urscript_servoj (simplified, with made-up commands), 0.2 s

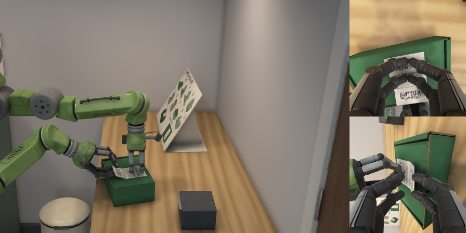R joints -45 -27 47 89 -14 -73 -121, 510 60 110, 84 14 -53, -52 -9 -85, 14, tips 18 -14 146, 18 16 147, -18 14 146, -18 -14 146. L joints -14 17 65 18 43 -123 143, 597 71 89, 2 -1 -100, -6 -100 1, 0, tips 18 9 144, 18 -7 144, -18 -7 144, -18 7 144. Torso joints 685. Base. Camera 481 -1338 861, 16 91 -37, 99 -16 4
right: servoj([-0.7937, -0.4747, 0.8258, 1.5562, -0.2508, -1.2725, -2.1061])
right: rq_move(226)
right: set_thumb([0.018, -0.014, 0.146])
right: set_index([0.018, 0.016, 0.147])
right: set_middle([-0.018, 0.014, 0.146])
right: set_ring([-0.018, -0.014, 0.146])
left: servoj([-0.2361, 0.2980, 1.1285, 0.3217, 0.7462, -2.1414, 2.4938])
left: rq_move(255)
left: set_thumb([0.018, 0.009, 0.144])
left: set_index([0.018, -0.007, 0.144])
left: set_middle([-0.018, -0.007, 0.144])
left: set_ring([-0.018, 0.007, 0.144])
set_torso([0.685])
set_base([0.000, 0.000, 0.0000])

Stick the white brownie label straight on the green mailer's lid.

right: servoj([-0.8103, -0.5022, 0.8362, 1.5827, -0.2521, -1.2952, -2.0897])
right: rq_move(228)
right: set_thumb([0.018, -0.015, 0.146])
right: set_index([0.018, 0.015, 0.146])
right: set_middle([-0.018, 0.015, 0.146])
left: servoj([-0.2337, 0.3139, 1.0941, 0.3105, 0.7339, -2.1314, 2.4896])
left: rq_move(245)
left: set_thumb([0.018, 0.010, 0.146])
left: set_index([0.018, -0.010, 0.146])
left: set_middle([-0.018, -0.009, 0.145])
left: set_ring([-0.018, 0.009, 0.145])
set_base([0.000, 0.000, -0.0001])
